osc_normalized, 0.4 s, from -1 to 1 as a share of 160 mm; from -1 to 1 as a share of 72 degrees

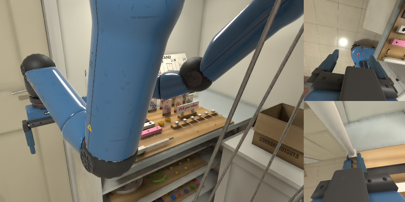R 680 104 104, 72 0 -70, 0 -100 1, 17. L 469 290 132, 0 0 -100, 0 -100 0, 94. Base. Camera -127 353 483, 76 -53 -37, -57 -82 2

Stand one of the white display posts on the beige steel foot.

[0.004, 0.002, 0.000, 0.005, -0.001, 0.000, 0.40, 0.000, 0.000, 0.000, 0.000, 0.000, 0.000, -1.00, 0.000, 0.000, 0.000]
